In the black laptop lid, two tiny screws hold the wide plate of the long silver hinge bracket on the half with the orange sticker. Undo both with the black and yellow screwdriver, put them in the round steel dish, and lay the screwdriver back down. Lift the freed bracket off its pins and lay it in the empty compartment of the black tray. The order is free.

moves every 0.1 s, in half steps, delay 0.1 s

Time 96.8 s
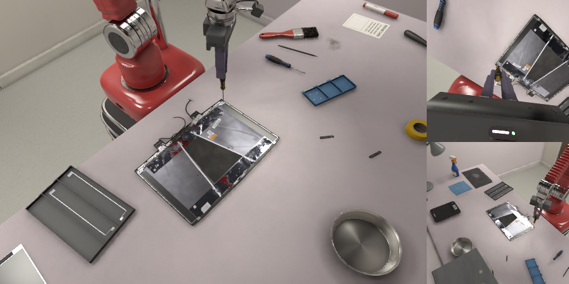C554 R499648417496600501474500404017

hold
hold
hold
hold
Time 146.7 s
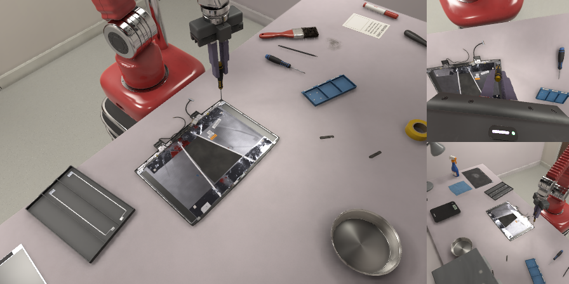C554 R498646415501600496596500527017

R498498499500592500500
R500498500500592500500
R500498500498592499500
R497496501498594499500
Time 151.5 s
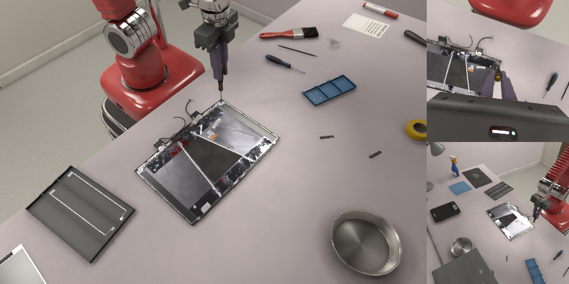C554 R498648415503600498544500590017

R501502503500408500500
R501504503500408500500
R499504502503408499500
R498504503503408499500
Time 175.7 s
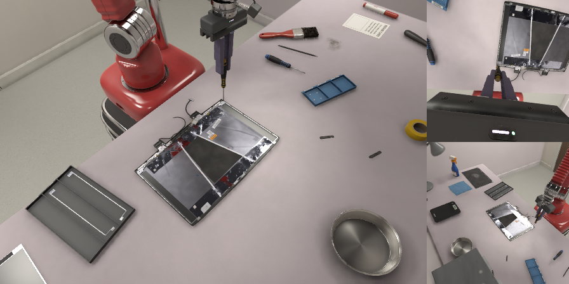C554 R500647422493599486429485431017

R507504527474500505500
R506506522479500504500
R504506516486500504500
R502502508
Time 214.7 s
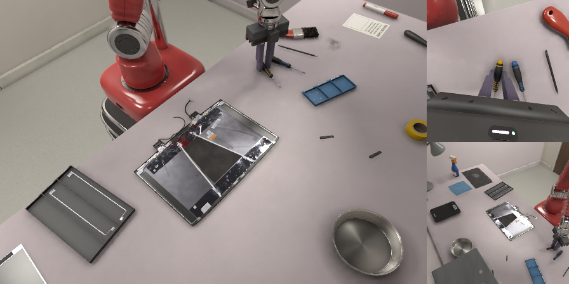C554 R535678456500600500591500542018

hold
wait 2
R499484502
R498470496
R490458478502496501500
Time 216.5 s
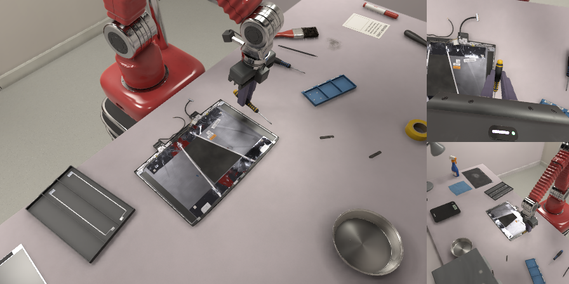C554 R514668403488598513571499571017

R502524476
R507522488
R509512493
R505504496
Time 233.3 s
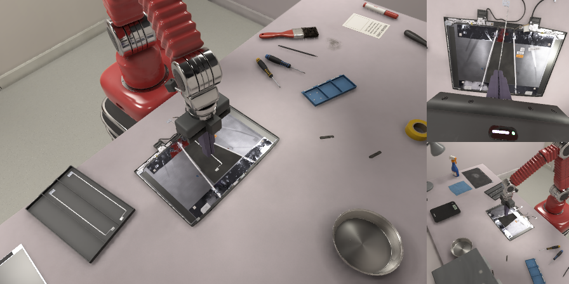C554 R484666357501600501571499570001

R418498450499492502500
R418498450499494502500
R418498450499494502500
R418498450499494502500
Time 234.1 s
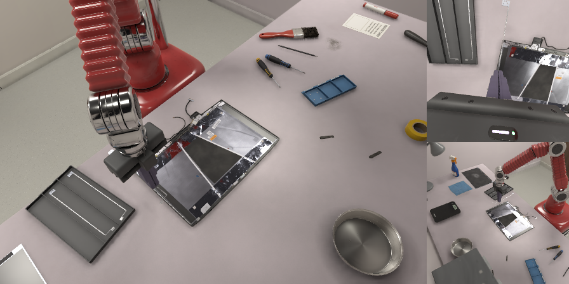C554 R448666335501600500564499577001

R419498448499494502500
R418498450499494502500
R420498451499494502500
R420498451499494502500
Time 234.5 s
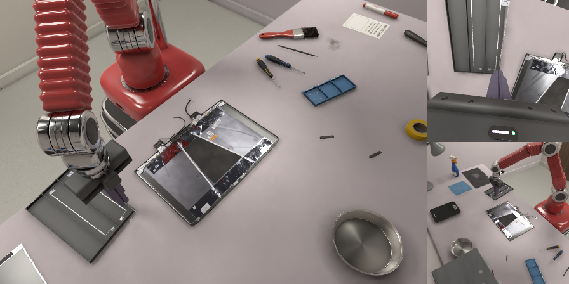C554 R431666324500600500560500580001

R420500451500494500500
R422502452500494500500
R437510461499496502500
R455520474499498502500
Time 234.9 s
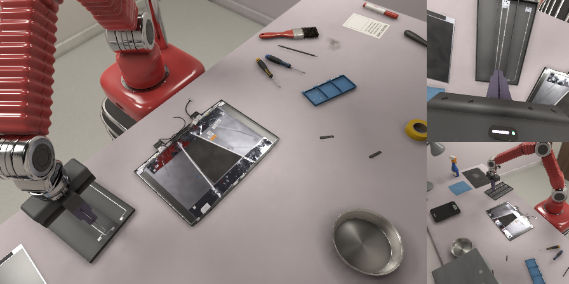C554 R414667313501600501557499582001

R476524486
R491524495
R500514500
hold
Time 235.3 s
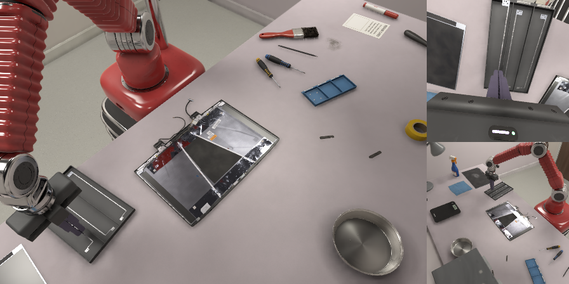C554 R409672311500600501556499583001

hold
hold
R498504496
R495512493
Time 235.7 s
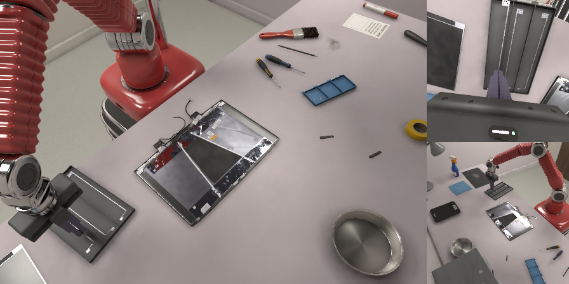C554 R409673310500600500556500583001

R496518495
R497518498
R498514499
R500510500
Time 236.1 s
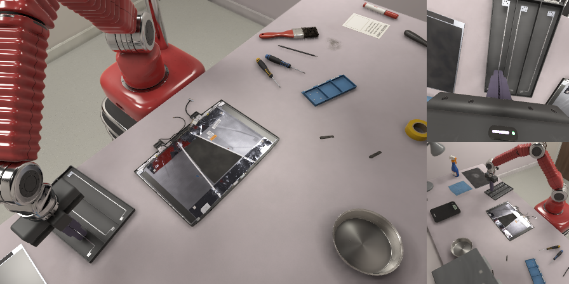C554 R409677309500600500556500583001

R500506500
R500504500
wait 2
R499500502500498500507
R499498502
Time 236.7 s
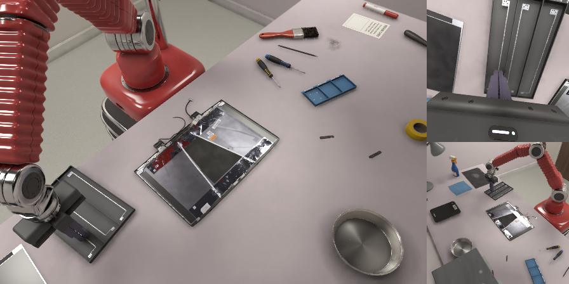C554 R409678309500600500556500583001

R499498502500500500500
R500498500
hold
hold
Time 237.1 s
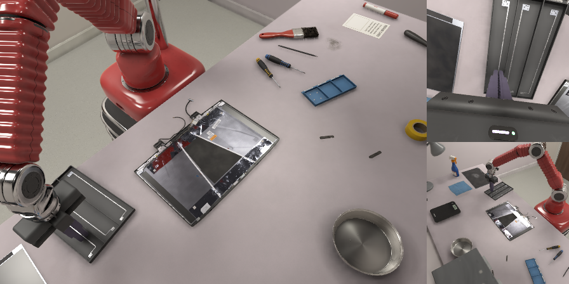C554 R409678309500600500556500583006

R500492500
R500486500500500500524
R500480500
R500472500
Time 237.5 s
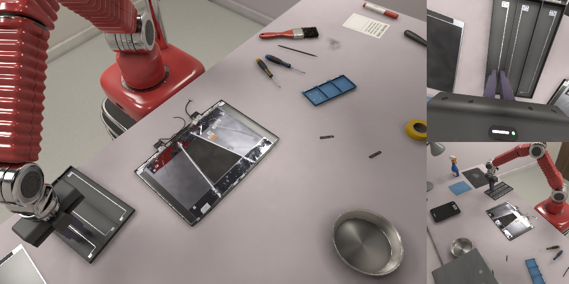C554 R409676309500600500556500583019

R500456500
R504442505
R524434519
R547434534
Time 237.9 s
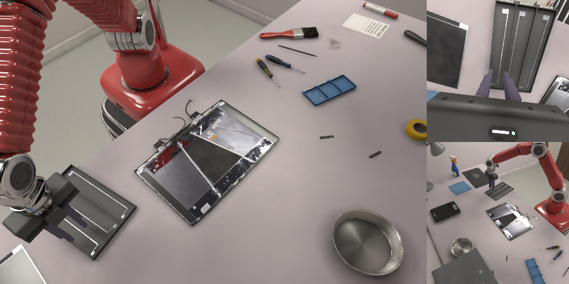C554 R411664311500600500556500583030

R568450549
R580470558
R585480561
R584480563
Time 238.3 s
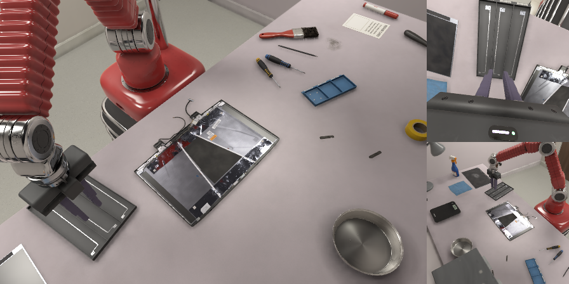C554 R427657323500600500556501583030

R584480563
R585480561
R585480561
R584480563
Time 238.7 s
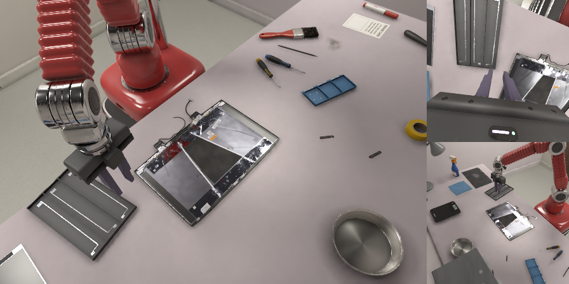C554 R443653335499600499556501583030

R584480563
R585480561
R585482561
R585482561
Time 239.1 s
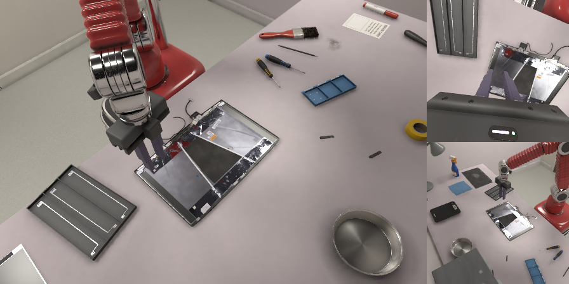C554 R462649349499600500556501583030

R578482557
R568482549
R549488535
R531492523
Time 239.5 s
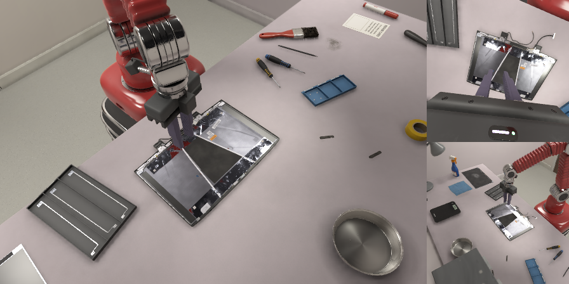C554 R478646360499600500555501583030

R516494509
hold
R500498500
hold
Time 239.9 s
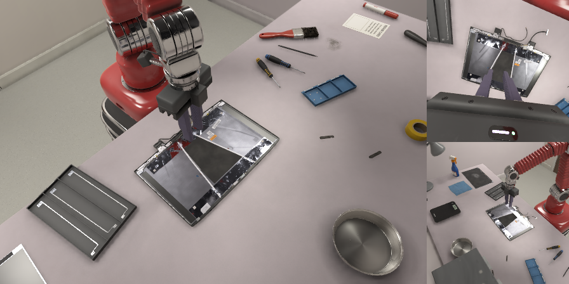C554 R480645362500600500556500583030

hold
hold
hold
hold
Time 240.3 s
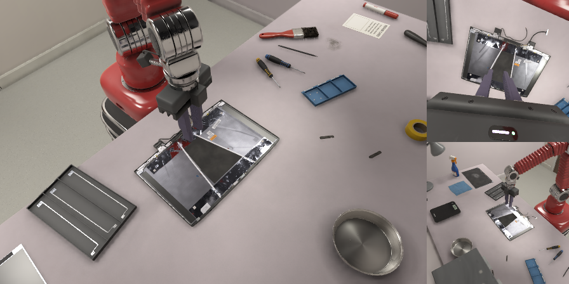C554 R480646362500600500556500583030

hold
hold
hold
hold
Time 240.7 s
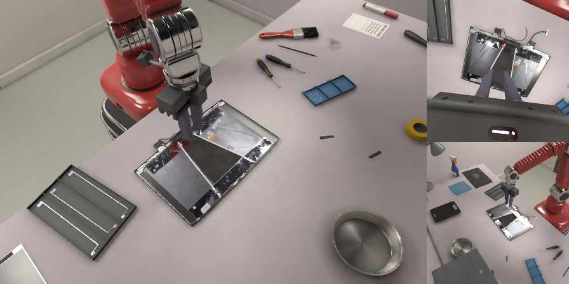C554 R480646362500600500556500583030

done
